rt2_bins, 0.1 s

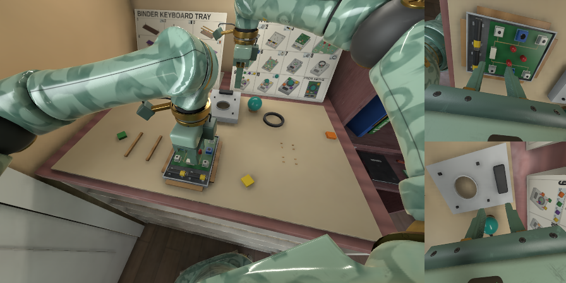R 655 -245 102, 0 0 -100, 89 -45 0, 38. L 416 -41 66, 0 0 -100, 86 -50 0, 38. Base. Head -16 51. Camera 209 -21 364, 60 -17 -78, -27 -96 0

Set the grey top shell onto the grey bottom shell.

0 137 134 123 128 128 128 166 139 143 128 128 128 116 166 128 128 128 128 128
